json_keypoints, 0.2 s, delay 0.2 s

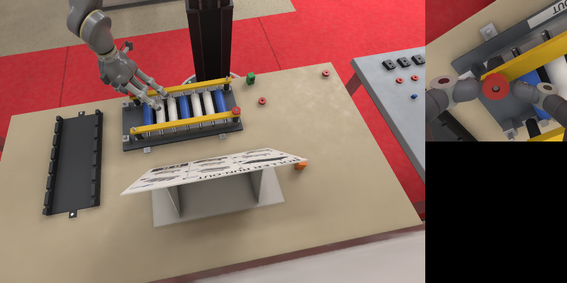R 440 -334 945, 2 4 -100, 48 88 4, 33, tips 0 -29 158, 30 124 157, 0 27 160, -30 125 157. Base. Camera 988 -84 1594, -44 2 -90, 11 99 -3
{"arm": {"points": [437.8, -339.1, 1064.6, 427.4, -357.7, 943.6, 452.6, -311.1, 945.8], "thumb": [0.0, -29.4, 158.2], "index": [30.3, 124.3, 157.4], "middle": [0.0, 27.0, 160.0], "ring": [-30.3, 124.5, 157.1]}, "base": [0.0, 0.0, 0.000]}

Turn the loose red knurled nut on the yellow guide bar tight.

{"arm": {"points": [437.2, -336.5, 1064.3, 428.2, -351.8, 943.7, 450.6, -315.5, 945.0], "thumb": [0.0, -24.4, 158.2], "index": [30.3, 126.2, 156.1], "middle": [0.0, 22.0, 160.0], "ring": [-30.3, 124.6, 157.1]}}
